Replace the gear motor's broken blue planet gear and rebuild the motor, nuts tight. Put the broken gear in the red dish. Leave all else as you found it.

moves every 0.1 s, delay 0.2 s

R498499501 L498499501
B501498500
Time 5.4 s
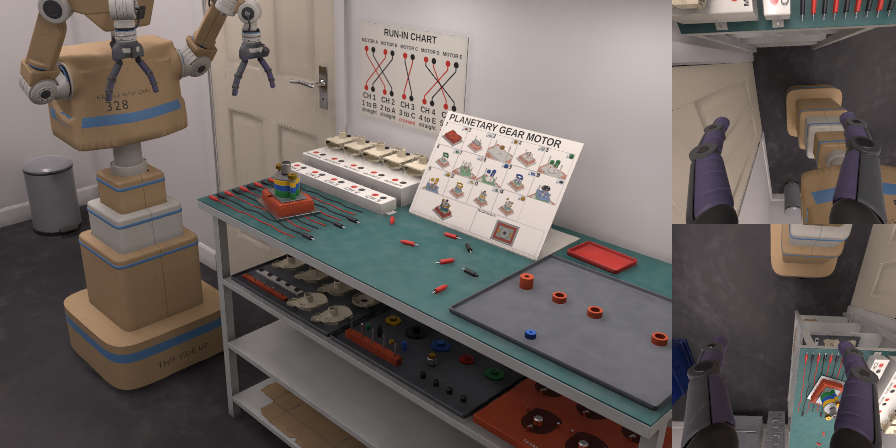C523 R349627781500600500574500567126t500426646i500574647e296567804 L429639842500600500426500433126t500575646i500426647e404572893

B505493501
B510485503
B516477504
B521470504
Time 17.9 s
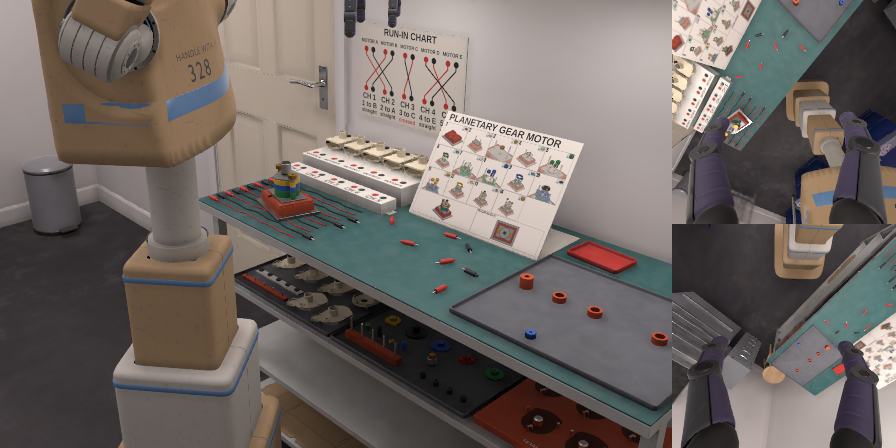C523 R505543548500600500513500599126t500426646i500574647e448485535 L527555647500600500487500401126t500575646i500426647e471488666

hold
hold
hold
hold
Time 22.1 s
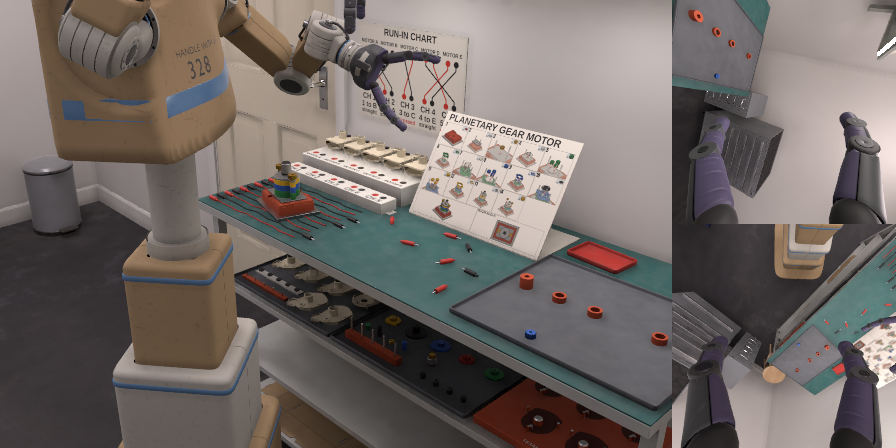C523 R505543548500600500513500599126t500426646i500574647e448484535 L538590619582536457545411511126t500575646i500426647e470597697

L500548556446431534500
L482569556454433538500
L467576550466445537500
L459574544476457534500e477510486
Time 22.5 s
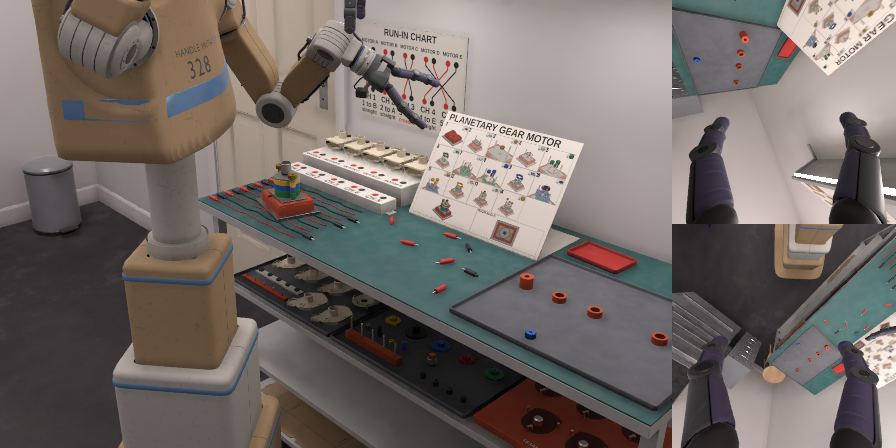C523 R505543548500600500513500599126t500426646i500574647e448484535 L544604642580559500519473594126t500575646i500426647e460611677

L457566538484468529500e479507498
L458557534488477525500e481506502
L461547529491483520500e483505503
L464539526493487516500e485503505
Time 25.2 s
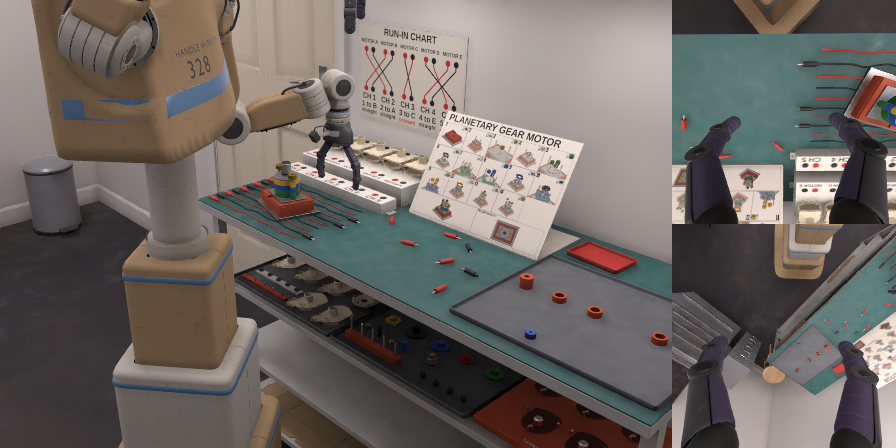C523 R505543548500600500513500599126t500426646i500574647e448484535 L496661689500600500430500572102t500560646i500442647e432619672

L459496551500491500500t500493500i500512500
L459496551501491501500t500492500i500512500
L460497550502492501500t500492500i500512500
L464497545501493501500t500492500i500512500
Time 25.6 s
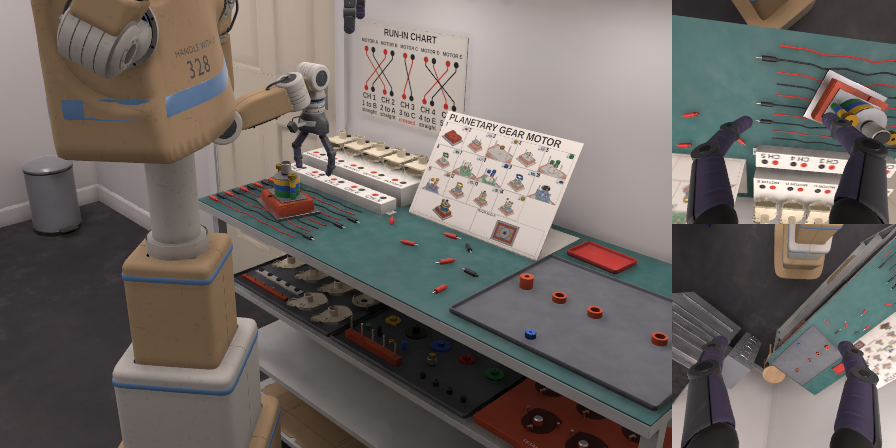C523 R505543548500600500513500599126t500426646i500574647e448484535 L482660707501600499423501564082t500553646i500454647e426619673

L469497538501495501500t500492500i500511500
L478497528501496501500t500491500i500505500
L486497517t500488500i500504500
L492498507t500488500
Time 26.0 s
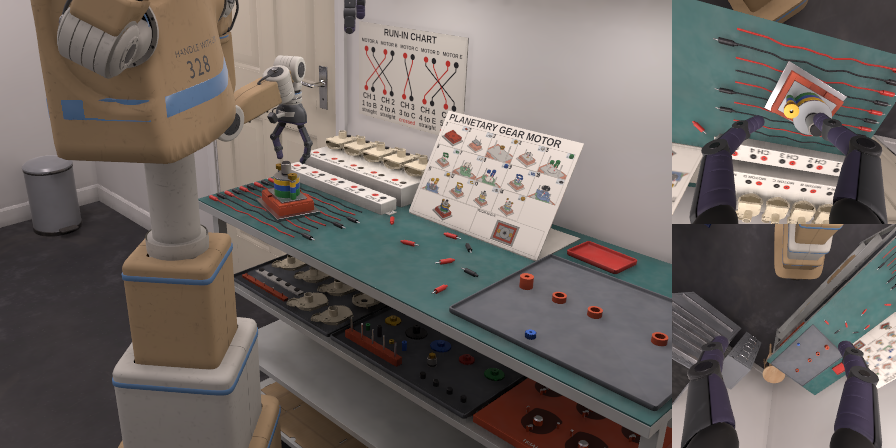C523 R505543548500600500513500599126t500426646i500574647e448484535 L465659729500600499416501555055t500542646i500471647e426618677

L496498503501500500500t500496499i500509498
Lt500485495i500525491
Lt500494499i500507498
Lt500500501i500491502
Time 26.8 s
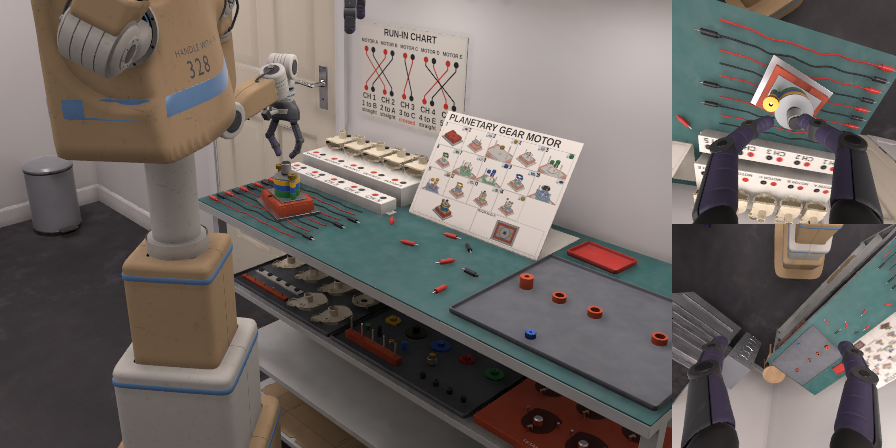C523 R505543548500600500513500599126t500426646i500574647e448484535 L461659734500600500415500553030t500525645i500478646e427618679

L507507493500501500500
L509510491
L508510492
L505511495500501499500
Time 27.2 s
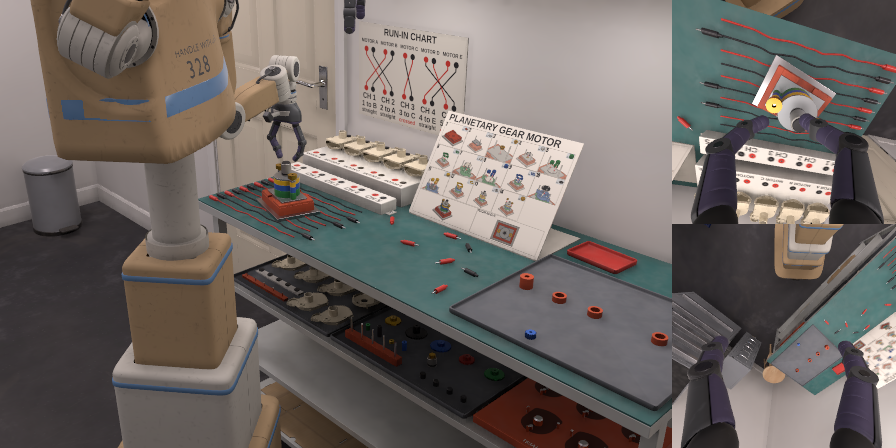C523 R505543548500600500513500599126t500426646i500574647e448484535 L463661733500600500416500554035t500526646i500475646e427618678

L501512497
L499513499
L499513499
L499511499
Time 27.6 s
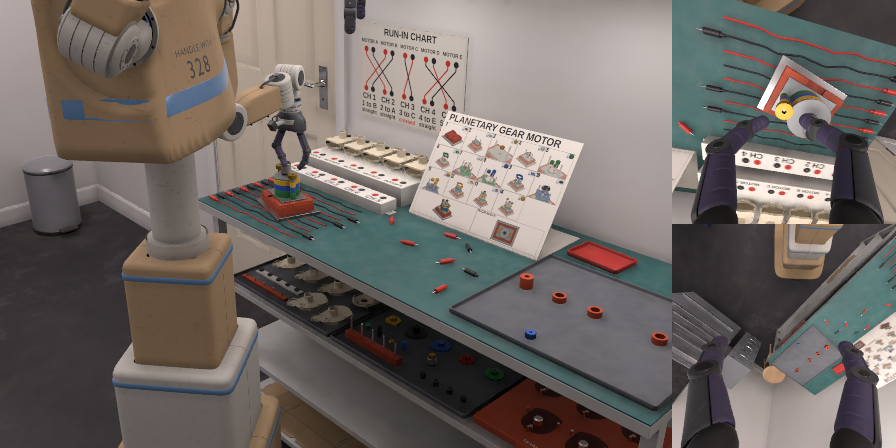C523 R505543548500600500513500599126t500426646i500574647e448484535 L466666731500600500416500555035t500526646i500475646e428618676

L498509499
L498505500
L499503499
L499501499
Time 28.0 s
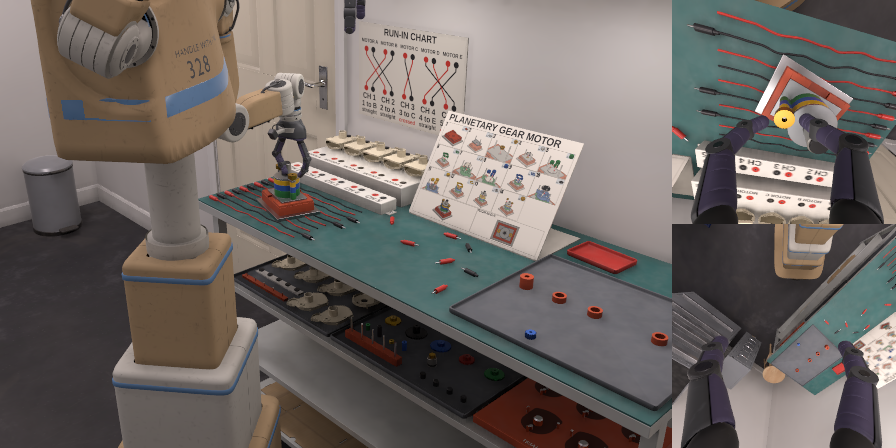C523 R505543548500600500513500599126t500426646i500574647e448484535 L466672731500600500416501555035t500526646i500475646e430618674

L499500499
hold
hold
L499499499
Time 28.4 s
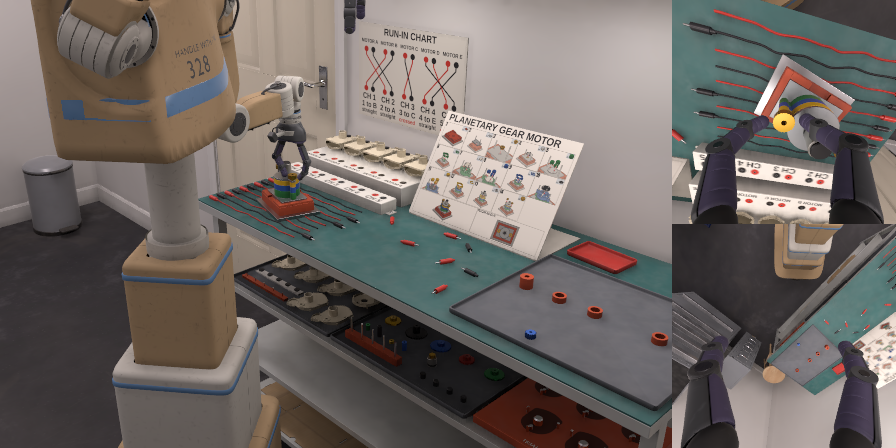C523 R505543548500600500513500599126t500426646i500574647e448484535 L465673731500600500416500555035t500526646i500475646e430618674

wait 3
L499498500500499500500t500496500i500504500
hold
L499498499500498501500t500496500
Lt500496500i500504500
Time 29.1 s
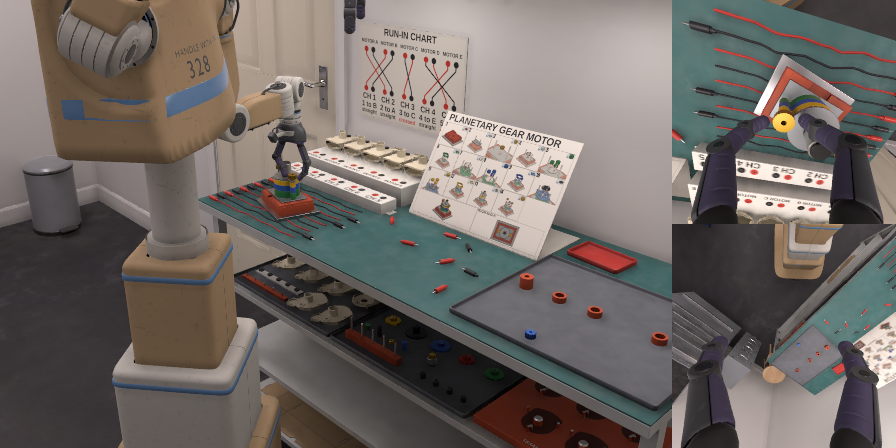C523 R505543548500600500513500599126t500426646i500574647e448484535 L465673731500600500416500554031t500524646i500476646e430618674

L499499499500499500500
L499499500500497499500t500497499i500504499
L499498499500485500500t500489496i500516494
L499498499500472500500t500480491i500529486
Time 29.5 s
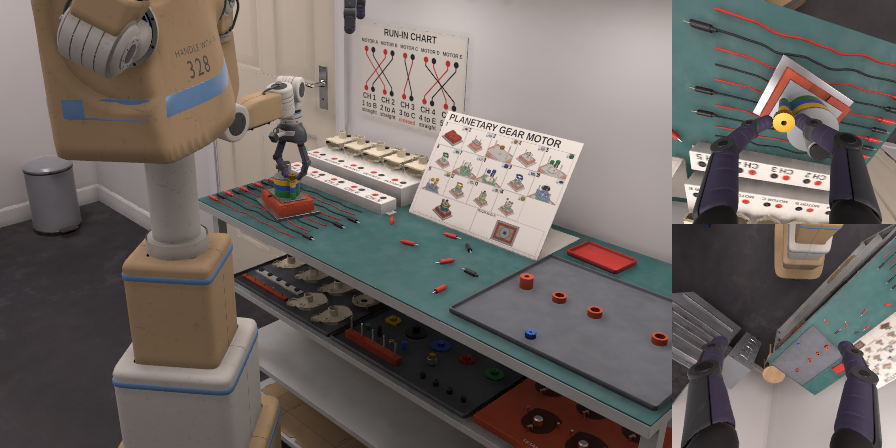C523 R505543548500600500513500599126t500426646i500574647e448484535 L465673731500600500415500552024t500520646i500480646e430618675

L499498500500456500500t500476489i500534482
L499498499501446500500t500478489i500532483
L499498499501440500500t500477490i500531484
L499498499500438499500t500478490i500530485
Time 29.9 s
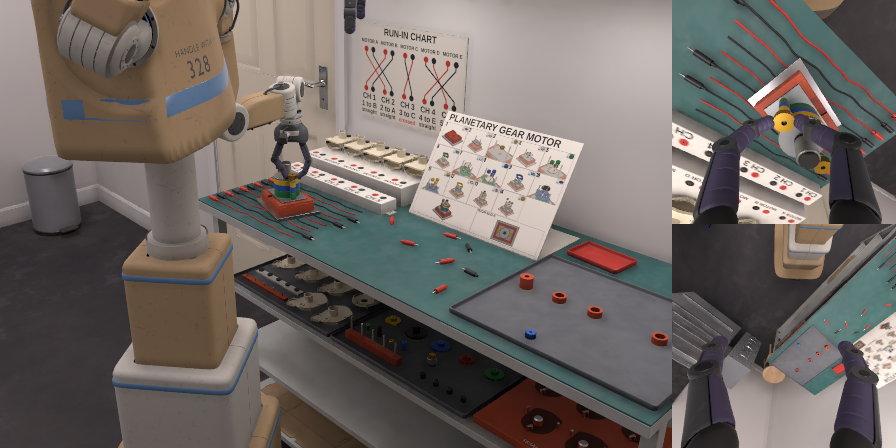C523 R505543548500600500513500599126t500426646i500574647e448484535 L466673731500600499400500507019t500518645i500482645e429618676

L499498499500439499500t500479491e500497515
L499498499500438500500i500529486
L499498499500438500500t500480491
L499498499500443500500
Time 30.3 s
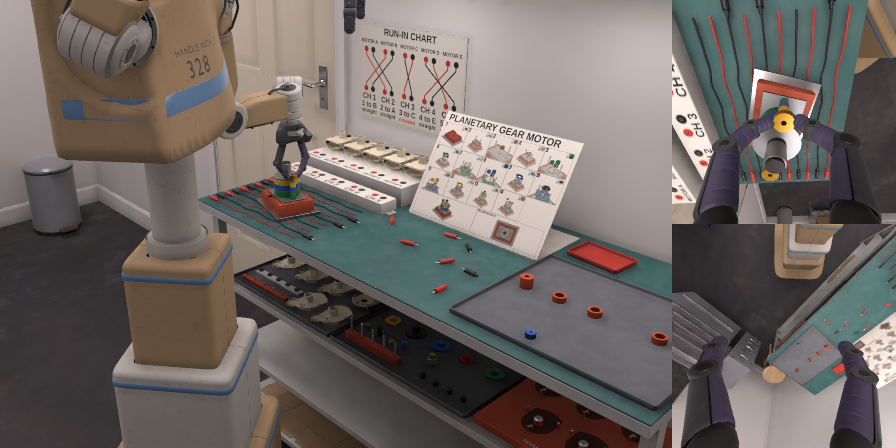C523 R505543548500600500513500599126t500426646i500574647e448484535 L465673731500600500432500427019t500518645i500482645e428617680

L499498500500462500500
L499498500500485500500
hold
hold
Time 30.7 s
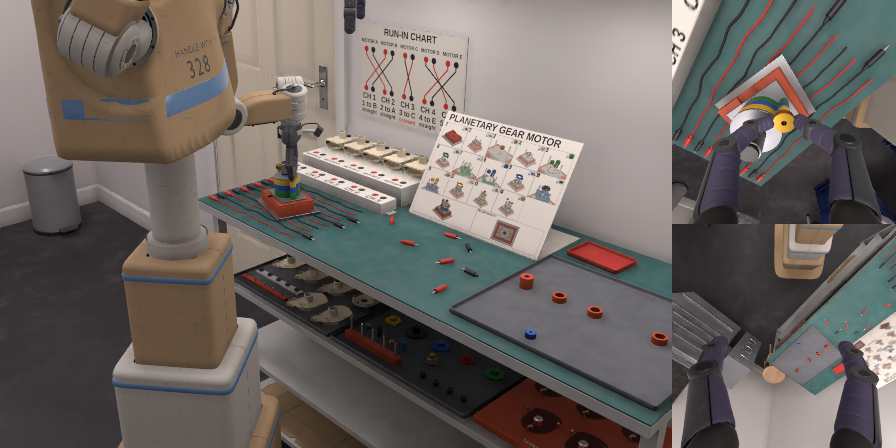C523 R505543548500600500513500599126t500426646i500574647e448484535 L465673731499600500491500400019t500518645i500482645e428616685

Lt500490497i500515495
L499498499500503500500t500499500i500501500
L499498499500515500500t500502500i500498500
L499499499500530500500t500502500i500498500
L499499499500546500500t500501499
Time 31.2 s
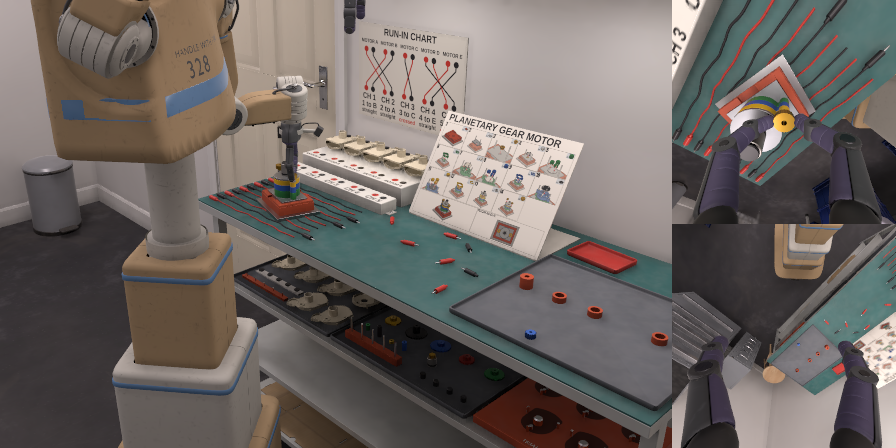C523 R505543548500600500513500599126t500426646i500574647e448484535 L465673731499600500488500401022t500520646i500481646e428616685

L499498499500556500500
L499498499500560500500
L499498499500561500500
L499498499500561500500
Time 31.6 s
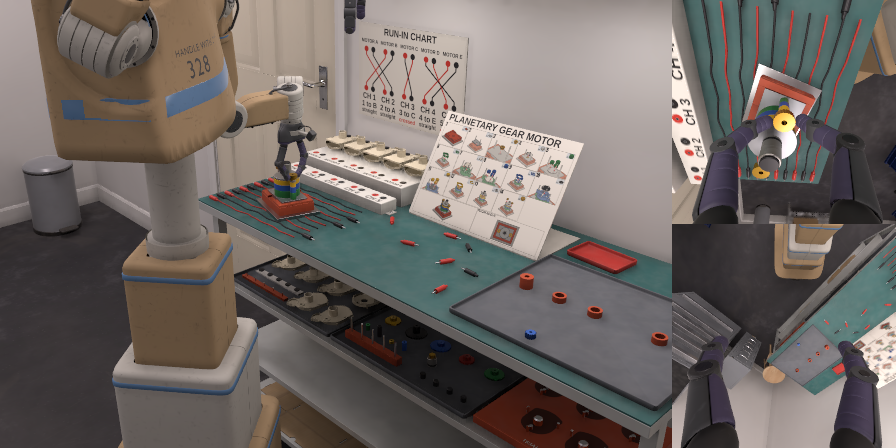C523 R505543548500600500513500599126t500426646i500574647e448484535 L466673731499600500427499431025t500521645i500480646e428617681

L499499499500563500500
L499499499500562500500
L499498499500557500500
L498498499500537500500
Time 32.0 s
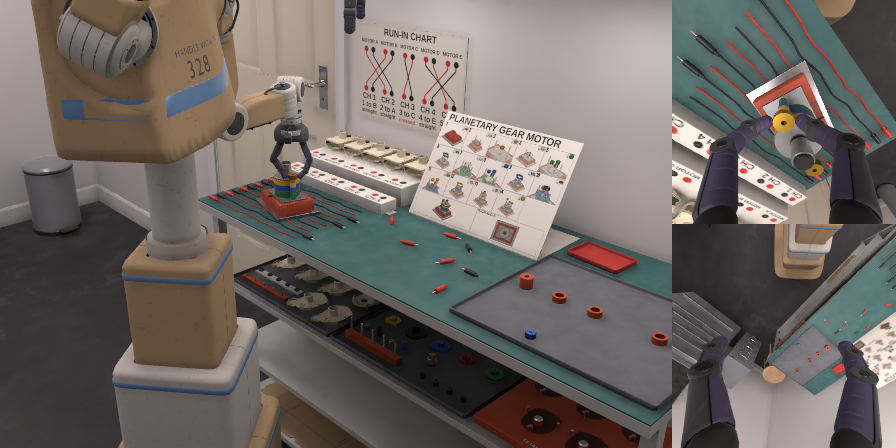C523 R505543548500600500513500599126t500426646i500574647e448484535 L466673731499600500401499513025t500521645i500479646e429618676

L498498499500513500500
hold
hold
L499499500t500498502i500503501
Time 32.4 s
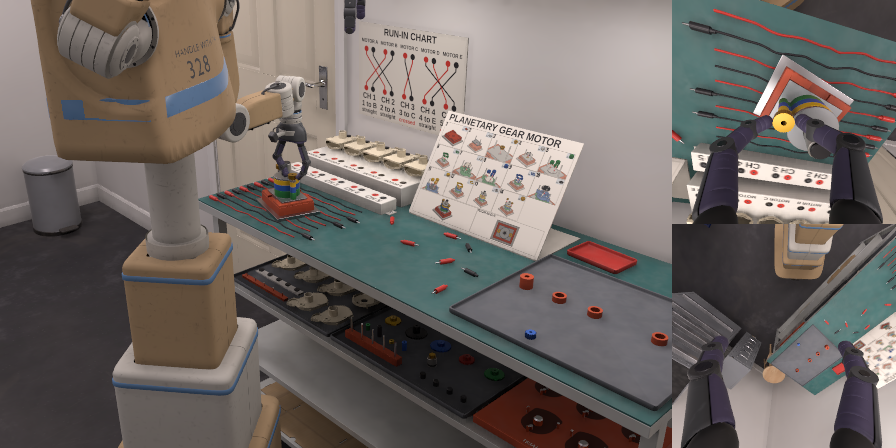C523 R505543548500600500513500599126t500426646i500574647e448484535 L465673731499600500416500554025t500521645i500479646e430618674

L499499500500499499500
Lt500500501i500500501
L499499499500496500500t500493497i500514495
L499499499500485500500t500484493i500525489
L499499499500471500500
L499498499500456499500e496499509
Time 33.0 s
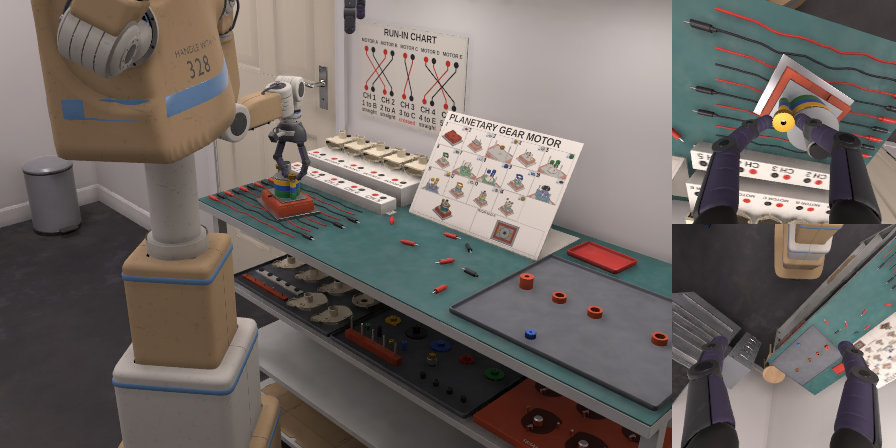C523 R505543548500600500513500599126t500426646i500574647e448484535 L466673731500600500415500552022t500520646i500481647e430618674

L499498499500445499500t500486495i500521492
L499498499500440500500
L499498500500438500500t500487495
L499498499500438500500i500519492
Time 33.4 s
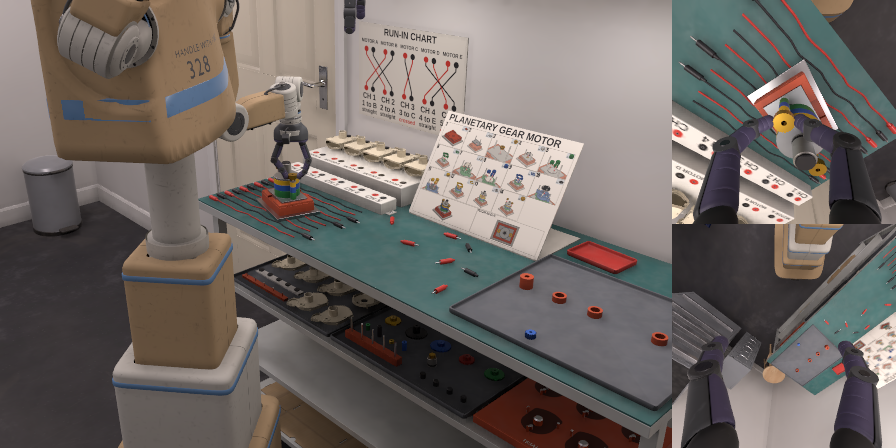C523 R505543548500600500513500599126t500426646i500574647e448484535 L466673731501600500400501497020t500519645i500482646e429618677

L499498499500438500500t500488496i500518493
L499498499500439500500t500489496i500517493
L499498499500443499500i500517494
L499498499500464499500i500516494
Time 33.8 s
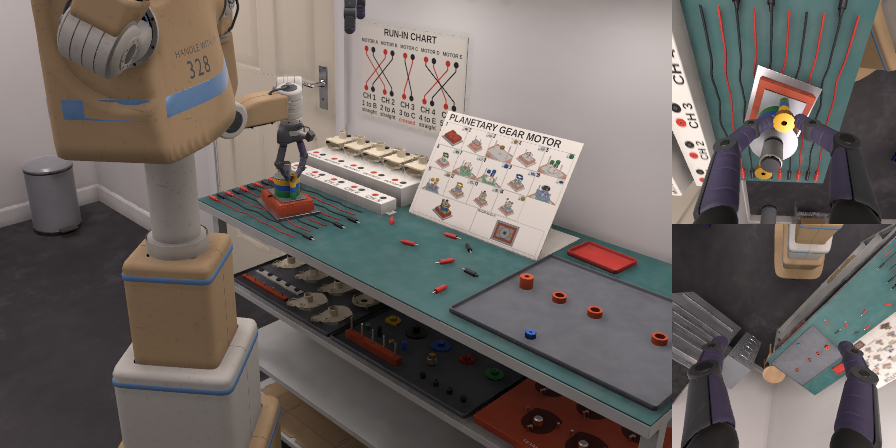C523 R505543548500600500513500599126t500426646i500574647e448484535 L465673731500600500441500420020t500519646i500482646e428617681

Lt500489496
L499498499500498500500t500490496i500515494
hold
Lt500492497i500511496
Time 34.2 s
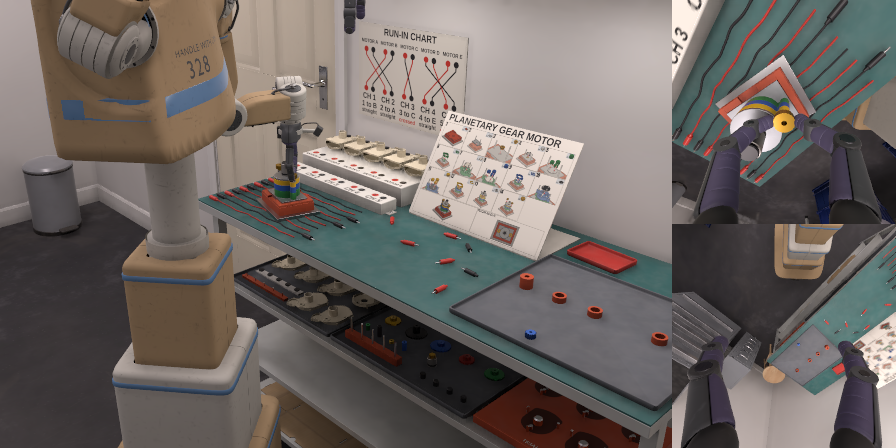C523 R505543548500600500513500599126t500426646i500574647e448484535 L465673731500600500491500400020t500519646i500482646e428617684

Lt500497499i500504499
L499499500500503500500t500501500i500499500
L499499500500515500500t500503500i500497500
L499499499500530500500t500503500i500497500
L499498499500545500500
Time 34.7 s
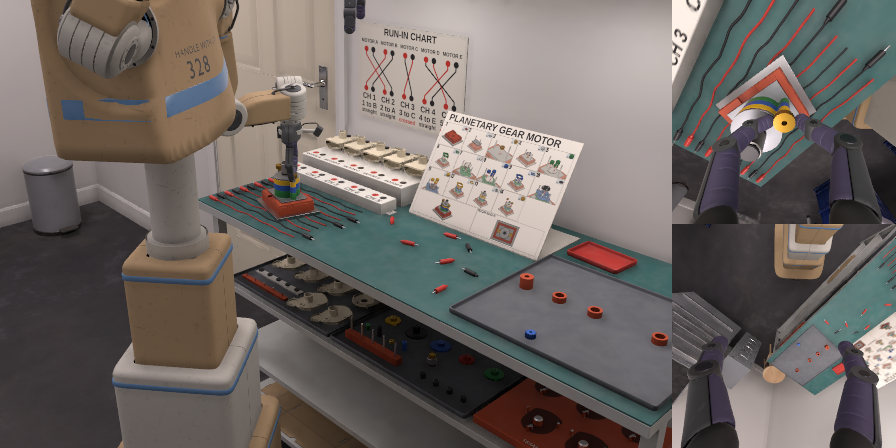C523 R505543548500600500513500599126t500426646i500574647e448484535 L465673731500600500487500401024t500521646i500481647e428617684

L499498499500556500500i500498500
L499498499501560500500
L499498499501561500500t500501500
L499498499500562500500i500499500e502501494
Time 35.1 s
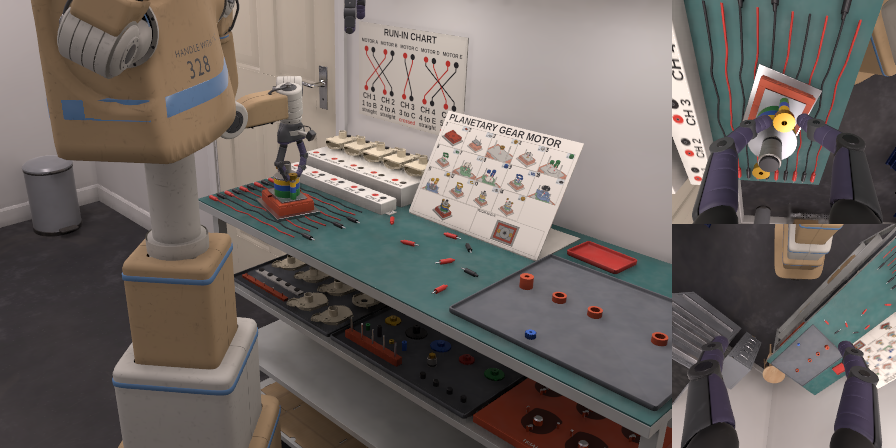C523 R505543548500600500513500599126t500426646i500574647e448484535 L466673731500600500427500431029t500523646i500478647e428617680

L499499500500562500500
L499499500500561500500
L499498499500557500500
L499498499501536500500
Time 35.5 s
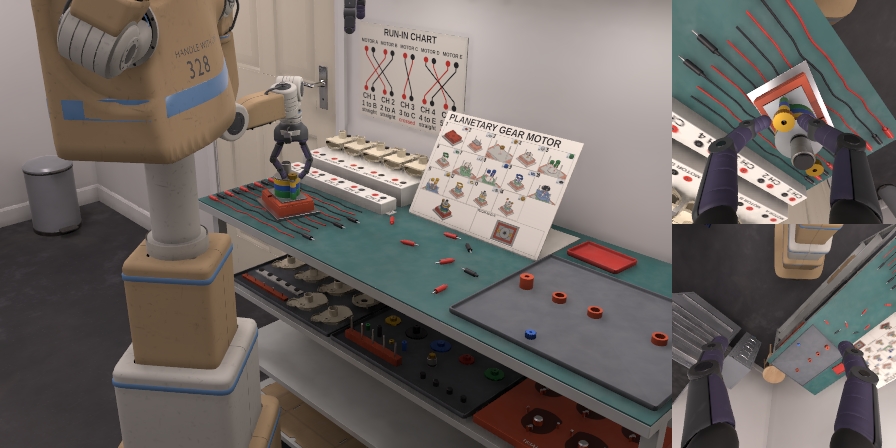C523 R505543548500600500513500599126t500426646i500574647e448485535 L466673731500600499401500514031t500524646i500477647e429618677

L499499499501514500500
hold
L498498499500500500500
hold
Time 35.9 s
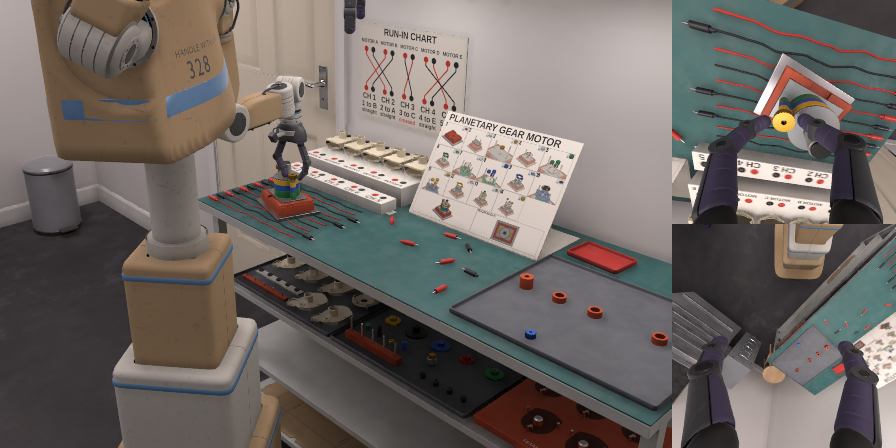C523 R505543548500600500513500599126t500426646i500574647e448485535 L466673731500600500416500555031t500524646i500477647e430619674

Lt500496500i500505500
L499498499500499500500
Lt500496500
L499498499500498500500t500498499i500505498
L499498499500496500500t500490496i500517493
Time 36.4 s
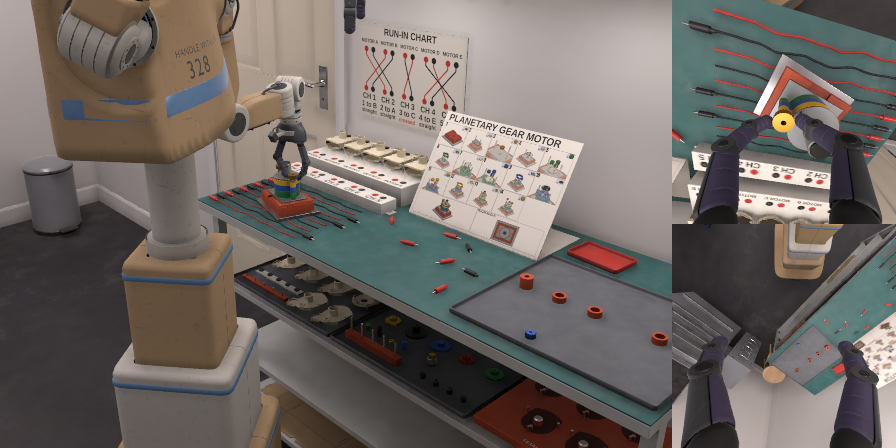C523 R505543548500600500513500599126t500426646i500574647e448485535 L466673731500600500416500554024t500521646i500480647e430619674

L498498499500485500500t500483493i500527488
L498498499500471500500t500481492i500528486
L498498499500455500500i500528486
L499498499500444499500t500481492
